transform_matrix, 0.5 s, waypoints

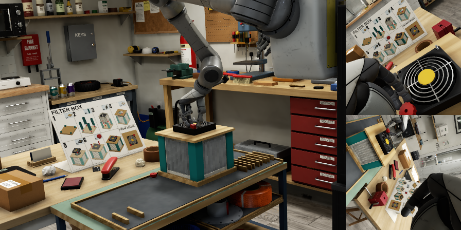R 624 -522 432, 57 1 -82, 5 100 5, 25, tips 14 22 134, 16 80 135, 7 47 80, -11 43 71. L 526 51 233, 0 0 -100, -100 -10 0, 24, tips 15 -31 133, 26 -71 136, 5 -70 135, -11 -46 60. Base. Camera -637 1192 617, 73 -65 -21, -68 -73 -7
right matrix: -0.821 0.048 0.568 0.624 0.065 0.998 0.010 -0.522 -0.567 0.046 -0.823 0.432; gripper: 0.025; thumb: 0.014 0.022 0.134; index: 0.016 0.080 0.135; middle: 0.007 0.047 0.080; ring: -0.011 0.043 0.071
left matrix: 0.097 -0.995 0.004 0.526 -0.995 -0.097 -0.004 0.051 0.004 -0.004 -1.000 0.233; gripper: 0.024; thumb: 0.015 -0.031 0.133; index: 0.026 -0.071 0.136; middle: 0.005 -0.070 0.135; ring: -0.011 -0.046 0.060
base: 0.000 0.000 0.000

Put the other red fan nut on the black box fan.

right matrix: -0.822 0.048 0.568 0.625 0.065 0.998 0.011 -0.522 -0.566 0.046 -0.823 0.432; thumb: 0.014 0.022 0.135; index: 0.016 0.079 0.135; ring: -0.011 0.044 0.070
left matrix: 0.096 -0.995 0.004 0.526 -0.995 -0.096 -0.004 0.051 0.004 -0.003 -1.000 0.237; gripper: 0.033; thumb: 0.015 -0.026 0.135; index: 0.026 -0.075 0.136; middle: 0.006 -0.075 0.135; ring: -0.011 -0.044 0.071
